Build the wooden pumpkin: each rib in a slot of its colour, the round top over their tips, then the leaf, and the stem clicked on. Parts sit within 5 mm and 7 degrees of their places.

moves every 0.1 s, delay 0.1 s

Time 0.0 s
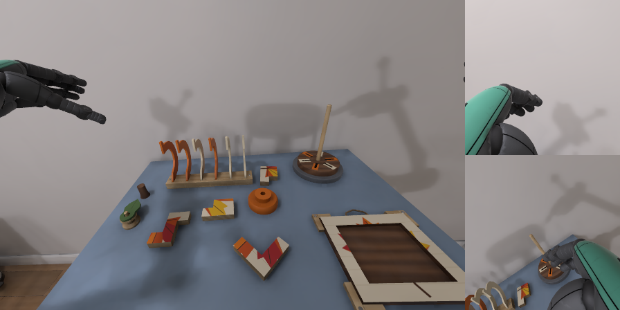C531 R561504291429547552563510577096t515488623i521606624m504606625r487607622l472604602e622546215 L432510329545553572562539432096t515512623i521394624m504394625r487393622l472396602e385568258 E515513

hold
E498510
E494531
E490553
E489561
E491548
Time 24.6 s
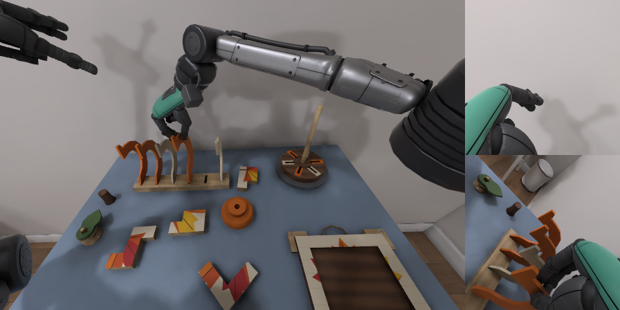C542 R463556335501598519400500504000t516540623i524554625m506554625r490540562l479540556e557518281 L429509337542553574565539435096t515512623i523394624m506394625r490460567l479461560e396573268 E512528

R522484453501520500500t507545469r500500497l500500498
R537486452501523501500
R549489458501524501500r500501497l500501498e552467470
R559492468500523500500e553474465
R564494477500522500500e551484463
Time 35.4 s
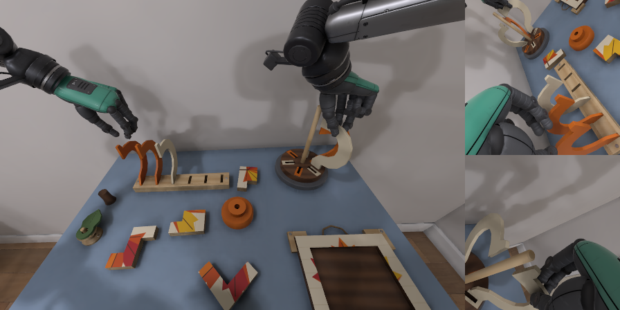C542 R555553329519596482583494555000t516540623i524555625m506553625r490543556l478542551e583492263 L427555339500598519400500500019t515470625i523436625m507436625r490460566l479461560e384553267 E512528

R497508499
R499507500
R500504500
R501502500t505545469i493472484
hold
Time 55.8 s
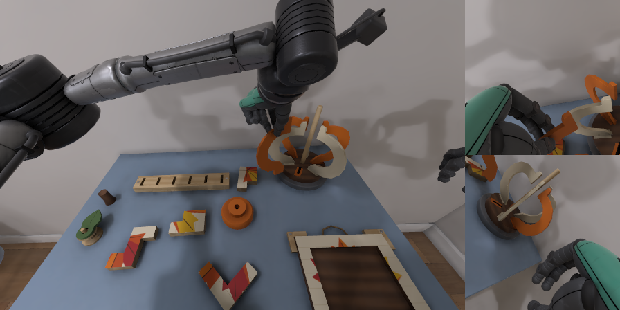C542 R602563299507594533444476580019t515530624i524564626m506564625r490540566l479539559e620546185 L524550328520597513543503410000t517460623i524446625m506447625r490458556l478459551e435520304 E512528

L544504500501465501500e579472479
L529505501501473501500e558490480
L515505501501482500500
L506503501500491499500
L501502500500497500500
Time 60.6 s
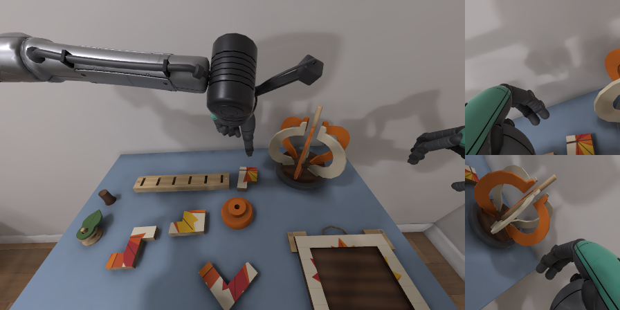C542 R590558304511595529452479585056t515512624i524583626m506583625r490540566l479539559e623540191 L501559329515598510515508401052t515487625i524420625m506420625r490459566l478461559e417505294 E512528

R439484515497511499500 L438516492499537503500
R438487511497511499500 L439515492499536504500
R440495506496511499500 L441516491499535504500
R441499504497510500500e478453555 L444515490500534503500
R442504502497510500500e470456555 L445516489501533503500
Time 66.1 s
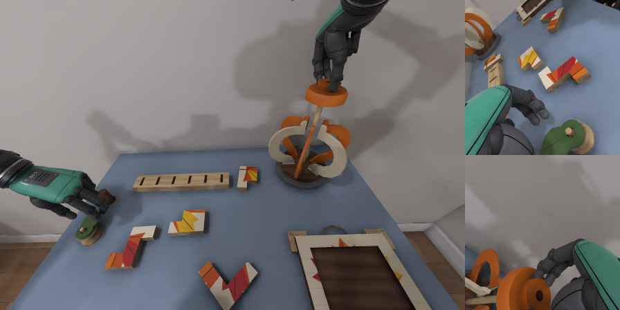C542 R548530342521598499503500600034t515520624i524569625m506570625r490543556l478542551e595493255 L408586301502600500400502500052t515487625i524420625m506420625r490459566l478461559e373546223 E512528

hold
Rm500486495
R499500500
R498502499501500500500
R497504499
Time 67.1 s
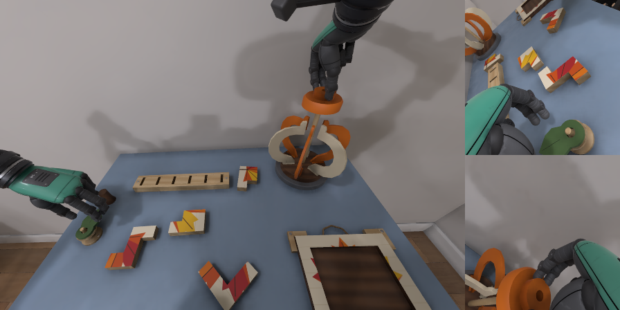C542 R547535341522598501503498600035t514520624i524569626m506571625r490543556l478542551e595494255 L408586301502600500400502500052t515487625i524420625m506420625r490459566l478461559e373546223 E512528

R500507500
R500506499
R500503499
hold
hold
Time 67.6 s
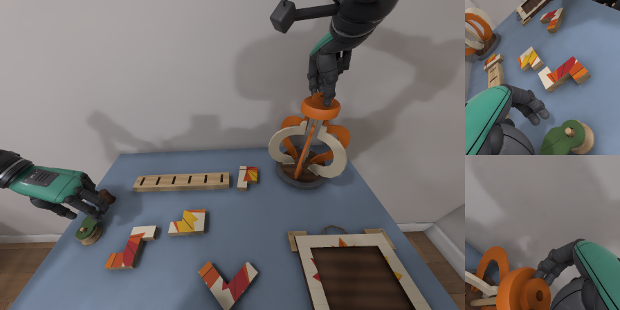C542 R547537341522598501503498600035t514520624i524569626m506571625r490543556l478542551e596495256 L408586301502600500400502500052t515487625i524420625m506420625r490459566l478461559e373546223 E512528

R500503500t502523494i499488497m500488496 L500504500
R500508500t501519496i499490498m500490497 L499508500501499501500
R500512500t501516497i499491498m500491497 L499511500
R500514500t501514497i498492498m499492497 L499511500t500496500i500503500m500503500
R500516500t501514498i498493498m499493498e501502501 L499509500t500494500i500505500m500505500
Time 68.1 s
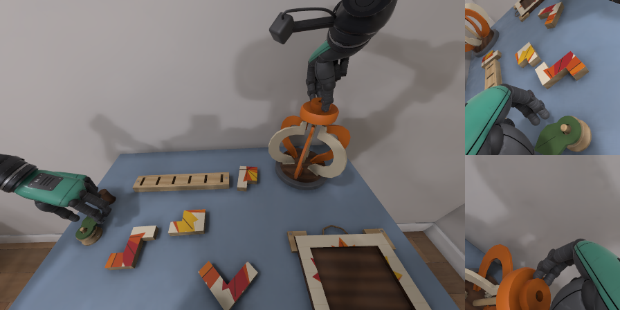C542 R547541341522598501503498600036t514519624i524569626m507571625r490543556l478542551e596496256 L408589301501600500400501499052t515487625i524420625m506420625r490459566l478461559e373546222 E512528

R500516499t501513498i499494498m500494498 L500505500t500494500i500505500m500505500
R500512499t501512498m500495498 L500502500t500495500i500505500m500505500
R500509499t501509499i500496499m500496499 Lt500495500i500505500m500505500
Rt500503500i499498500m500498500 Lt500495500i500505500m500505500
R500499500t500499500i499500500m499500500 Lt500495500i500505500m500505500
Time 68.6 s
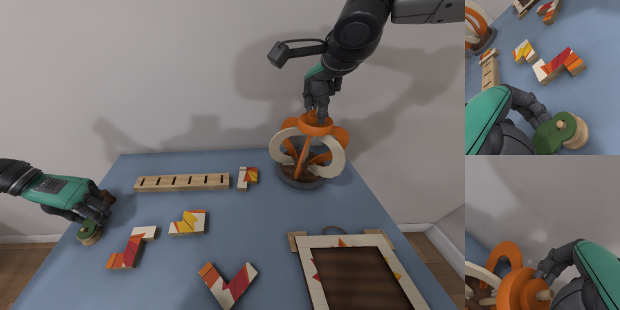C542 R547548342522598501503498600037t514518624i524570625m506571625r490543556l478542551e597499257 L407592301501600500400501499036t515479625i524429625m506428625r490459566l478461559e373546222 E512528

Rt500499500i499501500m500501500 Lt500497499i499501500m500501500
Rt500498500i500502500m500502500 Lt500491498i499503499m500503499r500500499l501500499
Rt500498500i500502500m500502500 Lt501485497i499505499m500505498r500500497l501500497
Rt500495500i500507500m500506500r500499501l500499501 Lt501485496i499507498m500507497
Rt501494500i500510500m500508500r500499502l500500503 Lt501484496i499508498m500508497r500500497l501500497
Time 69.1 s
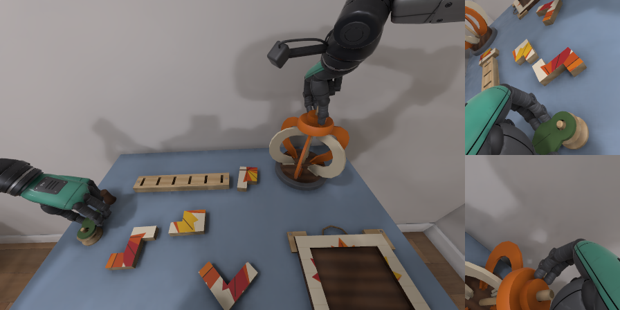C542 R547548342522598501503498600043t514515624i523572626m506574626r490543556l478542551e597499257 L407592301501600501400501499033t515477625i524429625m506429625r490459564l479461557e373546222 E512528

R500497500t501497500r500498506l500499504 L501499500m500508498r499500497
R500489500r500499504l501497504 L501495500l500500498
R501481499r500497504l501498505 L500491500m500507498r500500497l500500498
R504478496501498500500r500498504 L501487500e500502500
R510479491502496500500e511495485 L504484500r500499497l500499498e500503502
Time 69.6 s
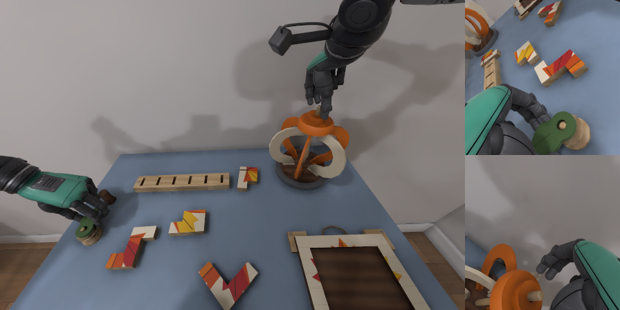C542 R548541341522598502502498600055t515511624i523582626m506581626r490539563l478539558e598497255 L408588301501600501400501499033t515477624i524430625m506429625r490460559l479461554e373545222 E512528

R522483479504490500500l500500501e528502470 L514484504500498500500
R533485467506484500500r500501501e543512454 L526484508500497500500
R542488456506480501500r500501501e550526440 L541484512500495500500r500499498l500499499
R546490451507477501500r500501501l501500501e547538430 L552481517500494500500
R547492449507476502500e539549425 L558479519500494500500
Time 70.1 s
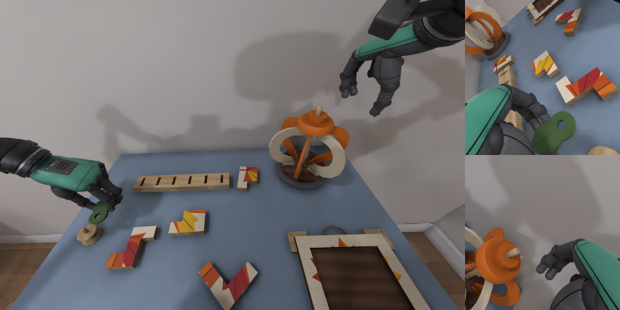C542 R563534326520597517477488597055t515511624i523582625m506581626r490540565l478539559e614502237 L421581306501600501400501493032t515477624i524430625m506429625r490458557l478459552e372544227 E512528

R545492450507477503500 L561478521500493500500
R540493456506480503500 L562478521500493499500
R532495464504484502500 L561478520500494499500
R520497478502490502500 L561477521501494499500
R510498491500496501500 L561477522501493499500
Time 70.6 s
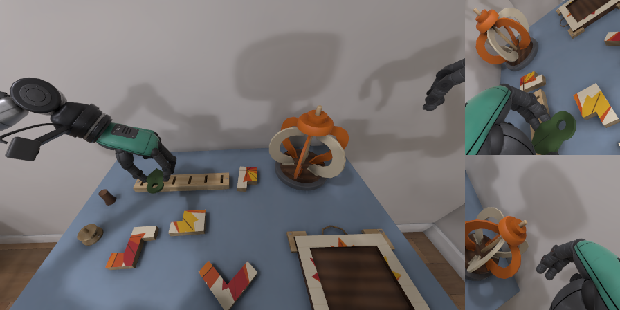C542 R584530303507594534445475580055t515511624i523582625m506581626r490540566l479539560e625528200 L458568318501600500402501481032t515477624i524430625m506429625r490458556l478459551e375530256 E512528

R504499498 L561477522500493500500e528469551
L561477522500494500500e533467549
L561476523501494499500e538467544
L562476522501494499500e543469540
L562475522501494499500e548471536
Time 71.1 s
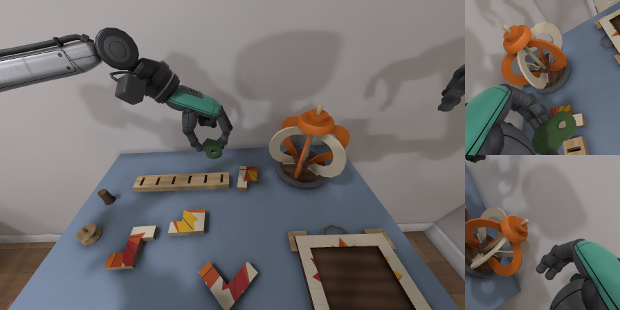C542 R585530302507594534445476580055t515511624i523582625m506581626r490540566l479539560e625529199 L491555329501600500405501470032t515477624i524430625m506429625r490458556l478459551e394512282 E512528

L561476522501493499500e552473531
L561477523501493500500e556475526
L562477523501493500500
L563478522501493499500
L561480522502493499500e563488512
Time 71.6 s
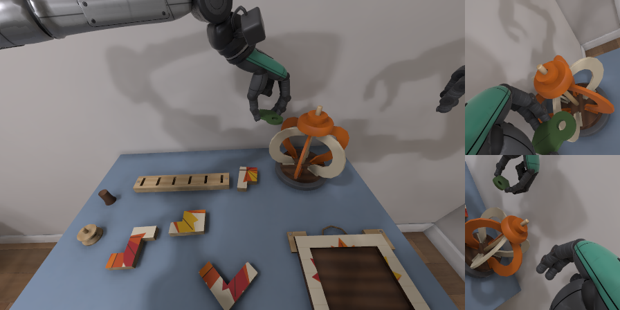C542 R585530302507594533445476580055t515511624i523582625m506581626r490540566l479539560e625529200 L525543340501600499409501459032t515477624i524430625m506429625r490458556l478459551e426501296 E512528

L555485520502494499500e559492507
L546490516501494499500e552496503
L530496511t502485497r499499500l500499499e534500501
L515502507501497500500e518503501
L505502504e506501500
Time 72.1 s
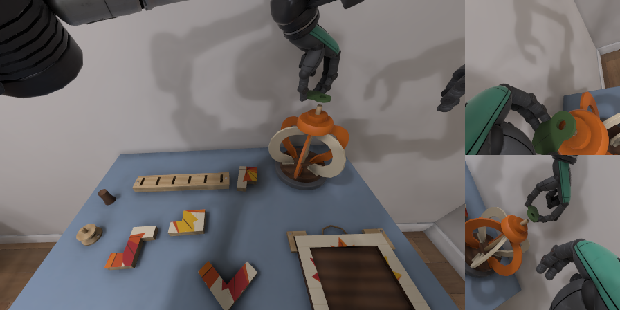C542 R585530302507594533445476580055t515511624i523582625m506581626r490540566l479539560e625529200 L545539347501600500412501452032t515477624i524430625m506429625r490458556l478458551e447499297 E512528

hold
L500499500
hold
hold
L498502500
L497504499
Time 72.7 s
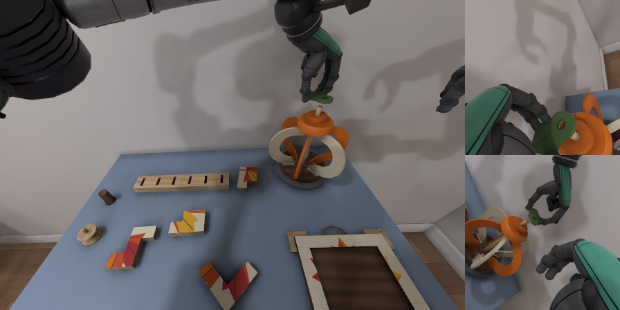C542 R585530302507594533445476580055t515511624i523582625m506581626r490540566l479539560e625529199 L546540348501600501413502451032t516477624i524430625m506429625r489457556l478458551e449499297 E512528

L497506498
L497507499
L498507499
L499506500
L500504500
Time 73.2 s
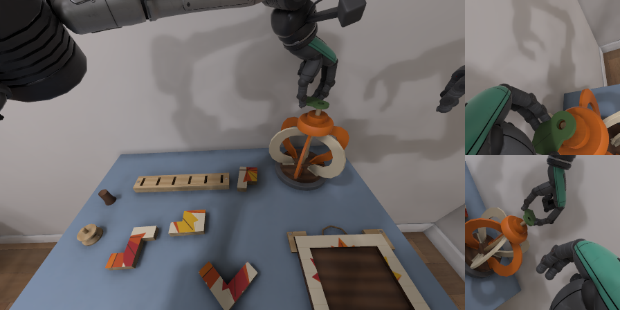C542 R585530302507594533445476580055t515511624i523582626m506581626r490540566l479539560e625529199 L545543347501600501413502451032t516477624i524430625m506429625r489457556l478458551e447500298 E512528

hold
L500500499
hold
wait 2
L500502500
L500504500
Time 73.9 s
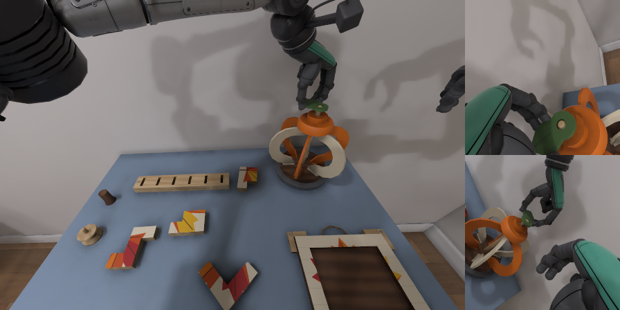C542 R585530302507594534445476580055t515511624i523582625m506581626r490540566l479539560e625529199 L545544347501600501413502451032t516477624i524430625m506429625r489457556l478458551e447501298 E512528

L500507500
L500508499
L500506499
L499502500t500489498i499506499m500506498
Lt500496500i500502500m500502500
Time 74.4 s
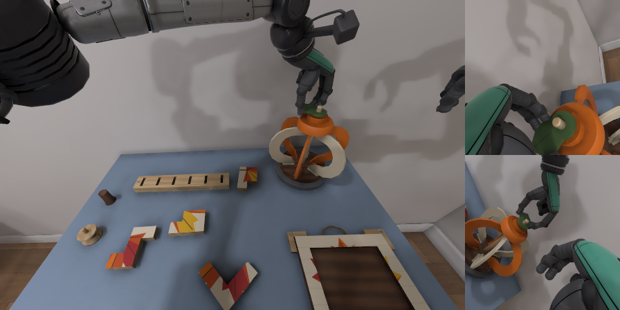C542 R585530302507594533445476580055t515511624i523582626m506581626r490540566l479539560e625529199 L545548347501600501413502451032t516477624i524430625m506429625r489457556l478458551e446502299 E512528

L500499500t500501500i500499500m500499500
Lt500501500i500499500m500499500
Lt500501500i500498500m500498500
Lt500502500i500498500m500497500
Lt500506500i500495500m500494500r500501501l500501501
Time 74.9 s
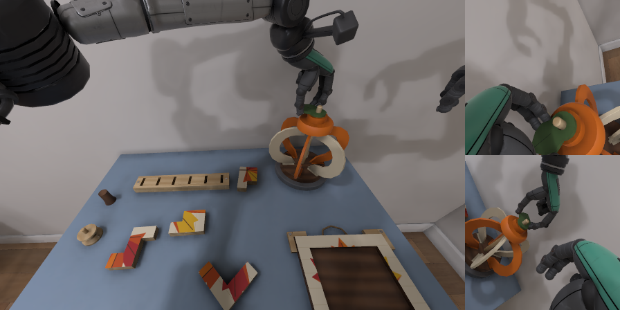C542 R585530302507594533445476580055t515511624i523582626m506581626r490540566l479539560e625529199 L545548347501600501413502451037t516479625i524428625m506427625r489457556l478458551e446502299 E512528

Li500494500r500502504
L500497500l501502505
L500489499r500501507l501501503
L499481499t500495500i500503500m500503500r500501507l501501507
L494480499501501500500t500494500i500505500m500505500e497491496
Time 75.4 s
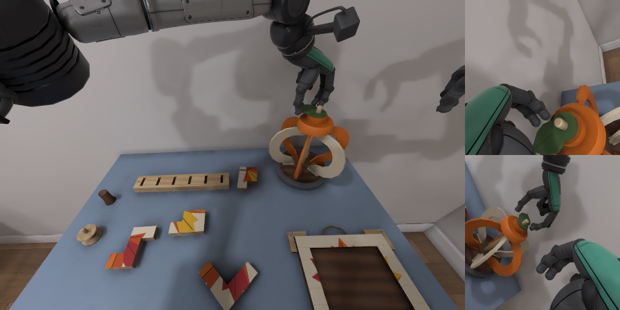C542 R585530302507594533445476580055t515511624i523582625m506581626r490540566l479539560e625529199 L545545347501600501413502451048t515485625i524422625m506422625r490460563l478460555e447501298 E512528

L487485497i500505500m500505500
L472495493501502501500t500496499i499502500m500502500
L457504491502503501500t500491498i499504499m500504499r500499498l500500498
L445511488503504501500t499500500i500501500m500501500r501500500l501500500e444502491
L438515486503504501500l500500501e439504485
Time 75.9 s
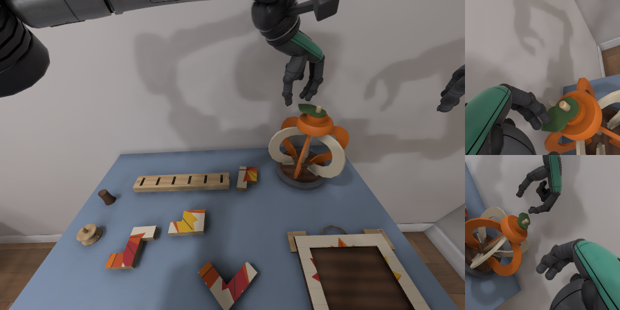C542 R585530302507594534445476580055t515511624i523582625m506581626r490540566l479539560e625529199 L530541344500600504411502454031t516475624i523428625m506429625r490460565l478461558e428499295 E512528

L435519485502504502500r500500501e438512482
L435520486502504502500e440518478
L436522486502504502500e443523474
L436523486502504501500e445526468
L436523486503504501500
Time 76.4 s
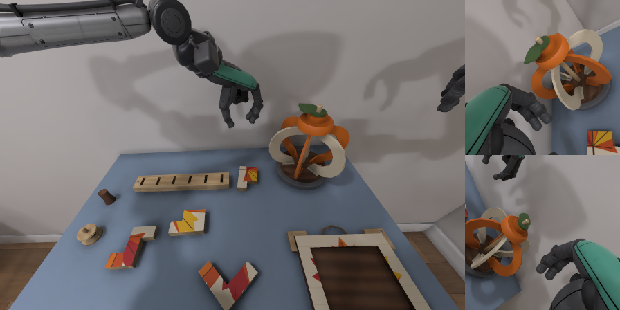C542 R585530302507594533445476580055t515511624i523582625m506581626r490540566l479539560e625528199 L496551337499600510408503461036t515479625i524428625m506428625r490460566l478461560e396508282 E512528

L436523485503504502500
L436523486502504502500
L436523487502504502500
R500500500 L436523487502504502500
L436524486502504501500
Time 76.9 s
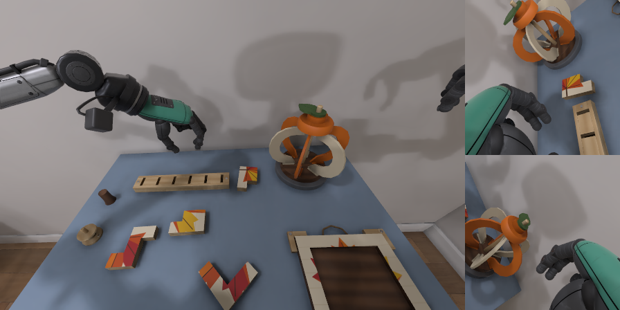C542 R585530302507594534445476580055t515511624i523582626m506581626r490540566l479539560e625529199 L461564330498599516406503467036t515479625i524428625m506428625r490460566l478461560e376528258 E512528

L436524486502504501500
L436523486502504502500e493533452
L435523487503503502500e498532454
L436523488503503501500e502527459
L440521488502504501500e504521467
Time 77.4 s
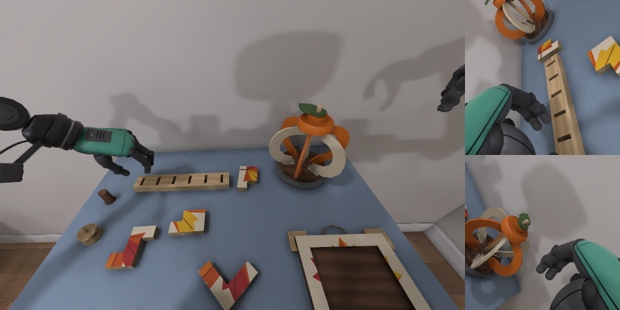C542 R585530302507594533445476580055t515511624i523582625m506581626r490540566l479539560e625528199 L427576323498598522404504474036t515479625i524428625m506428625r490460566l478461560e372545231 E512528

L447518489502504501500
L461514492
L477508496500501501500
L489504498
L496501499500500501500
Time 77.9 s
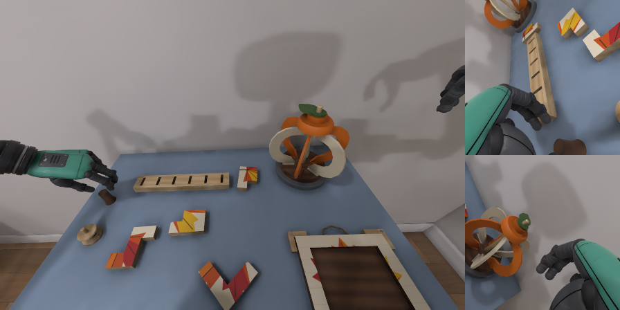C542 R585530302507594534445476580055t515511624i523582626m506581626r490540566l479539560e625529200 L406584319499597524402504479036t515479625i524428625m506428625r490460566l478461560e374550224 E512528

hold
hold
L499506501
L499512501
L499516501
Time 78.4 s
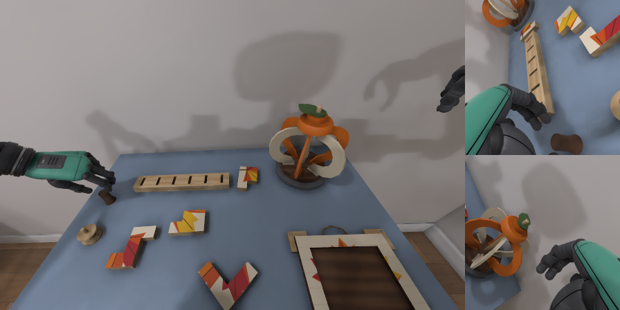C542 R585530302507594534445476580055t515511624i523582625m506581626r490540566l479539560e625529200 L406585319498597524402503479036t515479625i524428625m506428625r490460566l478461560e374550224 E512528

L499517501t500496500i500503500m500503500
L500513500t500494500i500505500m500505500
L500507500t500494500i500505500m500505500
L500502500t500495500i500505500m500505500
Lt500495500i500505500m500505500
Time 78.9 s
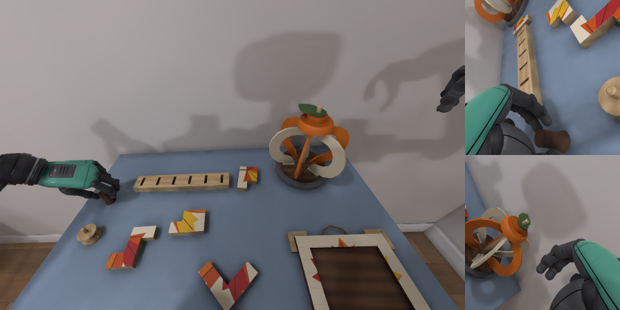C542 R585530302507594534445476580055t515511624i523582625m506581626r490540566l479539560e625529200 L405592319498597524402503479025t515473625i524433625m506433625r490460566l478461560e374549223 E512528

Lt500495500i500505500m500505500
Lt500495500i500505500m500505500
Lt500500499i500501500m500505500
Lt501495498i499502499m500502499r500500499l501500499
Lt501489497i499504499m500503498r500500497l501500498
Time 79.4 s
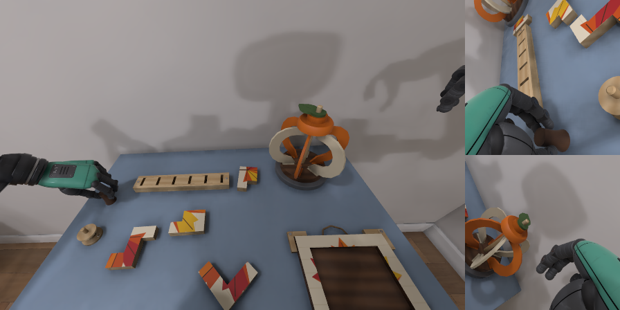C542 R585530302507594534445476580055t515511624i523582625m506581626r490540566l479539560e625529200 L405592319498597524402503479018t515471625i524437626m506439626r490460566l478461560e374549223 E512528

Li499504499l501500497
Lr500500497
Li499505498m500504498r500500497l501500497
L501495500r500500497e501504500
L504489500r500500497l500500498
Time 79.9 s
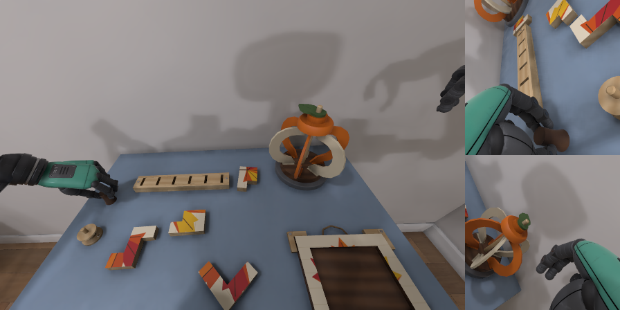C542 R585530302507594534445476580055t515511624i523582626m506581626r490540566l479539560e625529199 L405592319498597524402503478016t515468624i524437625m506438625r490460562l479461556e374550223 E512528

L514485501r500500497l500500498
L527483503
L542479506t501490497r500499498l500499498
L553476508e496488524
L560473508e497486532
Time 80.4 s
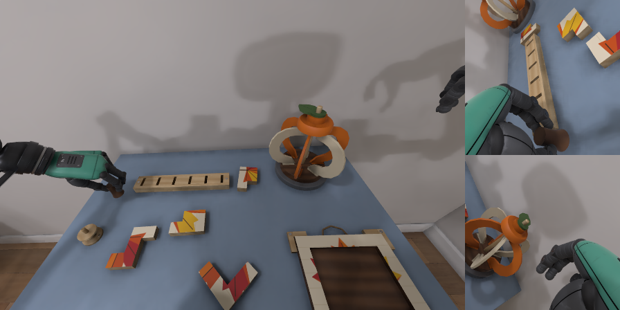C542 R585530302507594533445476580055t515511624i523582626m506581626r490540566l479539560e625529200 L420583321497597524402503478016t515468624i524437625m506438625r490460558l479460553e373546230 E512528

L562472509t501489497i499507498m500505498r500499499l500499499
L562472509t502488497
L562473509r499499499l500499499
L563473509r499499499
L563473509
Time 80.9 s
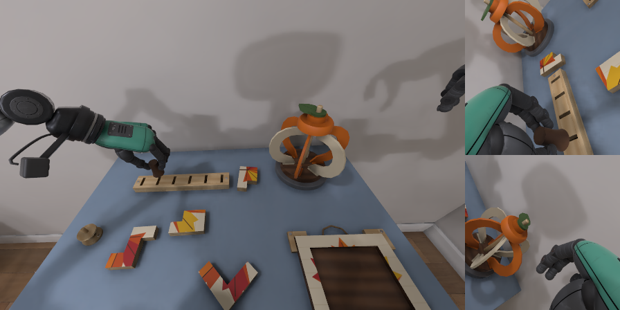C542 R585530302507594534445476580055t515511624i523582626m506581626r490540566l479539560e625529200 L450569326497597524402503478015t515468624i524437625m506438625r490459557l478459551e373534249 E512528

L562472510500499499500e525461549
L562472511e532458547
L562472511e538459543
L562472511501500500500e544461539
L562472511
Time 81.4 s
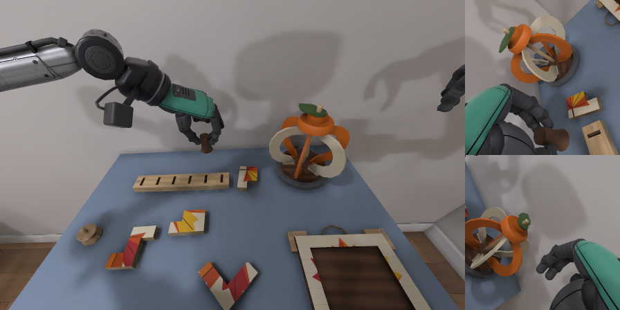C542 R585530302507594533445476580055t515511624i523582626m506581626r490540566l479539560e625528200 L487553331497597524403503478015t515468624i524437625m506438625r490458556l478458551e393509279 E512528

L563472511
L563473511e556474526
L564474512e559477521
L564475512e561482517
L563476512e561488513
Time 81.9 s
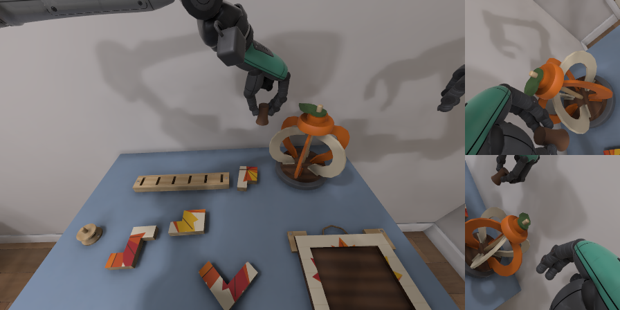C542 R585530302507594533445476580055t515511624i523582625m506581626r490540566l479539560e625528200 L518540336497597524402502478015t515468624i524437625m506438625r490458556l478458551e417497290 E512528

L559480511e560493509
L552486510e554498505
L537495508
L521500505
L508501503
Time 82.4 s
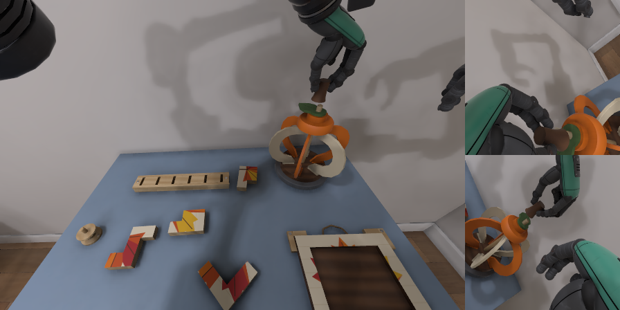C542 R585530302507594533445476580055t515511624i523582625m506581626r490540566l479539560e625528200 L547532340497597524402502478015t515468624i524437625m506438625r490458556l478458551e446494294 E512528

hold
hold
hold
L499502501499499499500
L497505502498499499500
